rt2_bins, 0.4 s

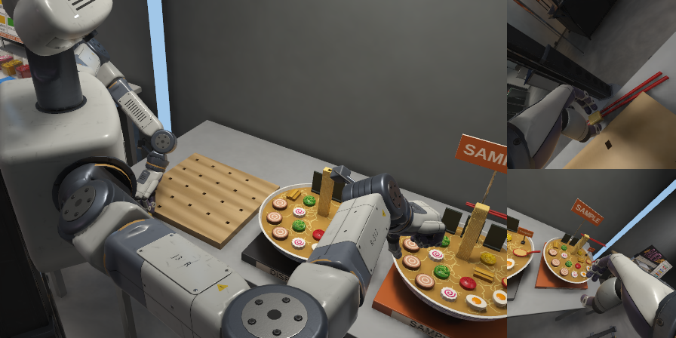R 580 -328 311, 21 2 -98, 97 9 21, 35, tips 15 22 125, 24 72 125, 7 71 125, -10 40 66, -22 39 60. L 215 315 11, 7 -14 -99, 92 40 1, 26, tips 15 -26 125, 24 -68 126, 6 -67 125, -10 -40 67, -21 -39 60. Base. Camera 44 -757 888, 36 74 -56, 91 -42 3

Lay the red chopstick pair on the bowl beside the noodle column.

0 128 128 128 128 128 128 162 128 128 128 128 128 128 128 128 128 128 128 128 128 128 128 128 128 126 128 128 128 186 128 128 128 128 128 128 128 128 128 128 128 128 128 128 128 128 128 128
